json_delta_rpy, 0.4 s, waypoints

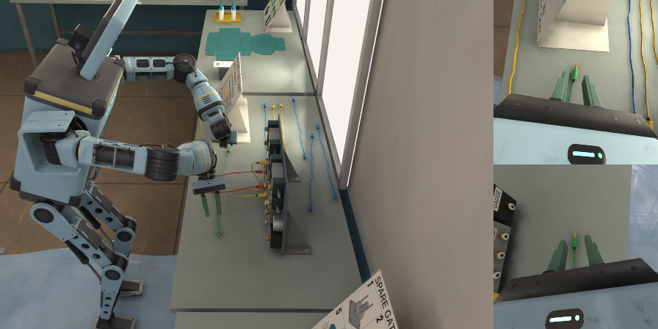R 511 -215 86, 19 -62 -76, -96 -29 0, 33. L 551 253 66, 11 64 -76, 99 -16 0, 26. Base. Camera 600 -1421 1218, 2 80 -61, 100 -1 1

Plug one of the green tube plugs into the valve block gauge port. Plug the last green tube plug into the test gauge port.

{"right": {"position": {"x": 17.2, "y": -0.1, "z": -15.6}, "rotation": {"roll": 0.1, "pitch": -0.2, "yaw": 0.2}}, "left": {"position": {"x": 0.0, "y": 0.3, "z": 0.4}}, "base": {"forward": 0.0, "left": 0.3, "turn_left": 0.0}}
